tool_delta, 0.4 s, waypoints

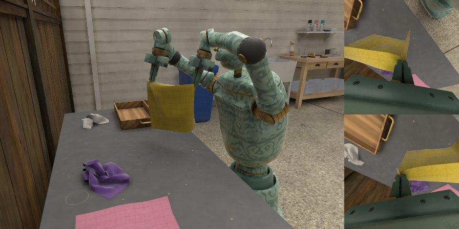R -101 238 1217, -25 96 -11, 87 18 -46, 2. L 104 241 1105, -28 95 -11, 76 15 -63, 2. Base. Camera 563, 0 33 94, 100 0 0

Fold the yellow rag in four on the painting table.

R499499500501500500501 L499501500500500500501
